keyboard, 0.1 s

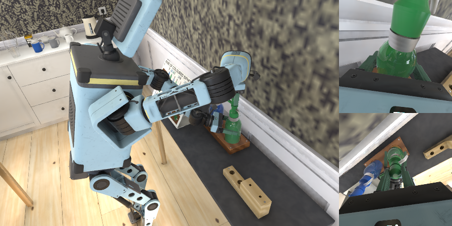R 242 661 917, 0 100 0, 4 0 -100, 29. L 252 826 914, 95 26 -20, -21 2 -98, 84. Base. Camera 941, -7 61 79, 99 11 0

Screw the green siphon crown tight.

R> e12 x29 L> x10
